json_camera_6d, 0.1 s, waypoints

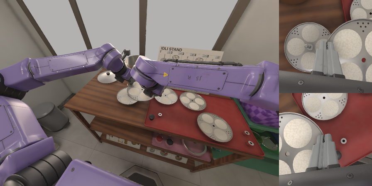R 84 -1 464, 31 31 90, 80 43 -42, 2. L -46 -67 532, 31 31 90, 80 42 -43, 2. Base. Head 17 45. Camera 1285, 0 -71 -71
{"right": {"position": [0.084, -0.001, 0.464], "rotation": [0.511, -0.852, 0.115, 0.803, 0.425, -0.418], "gripper": 0.002}, "left": {"position": [-0.046, -0.067, 0.532], "rotation": [0.509, -0.853, 0.115, 0.801, 0.421, -0.425], "gripper": 0.002}, "base": [0.000, 0.000, 0.000], "head": [0.296, 0.785]}

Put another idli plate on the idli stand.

{"right": {"position": [0.045, -0.022, 0.487], "rotation": [0.512, -0.852, 0.111, 0.799, 0.424, -0.427], "gripper": 0.000}, "left": {"position": [-0.084, -0.092, 0.557], "rotation": [0.506, -0.855, 0.113, 0.805, 0.422, -0.417], "gripper": 0.000}, "base": [0.000, 0.000, 0.000], "head": [0.289, 0.781]}
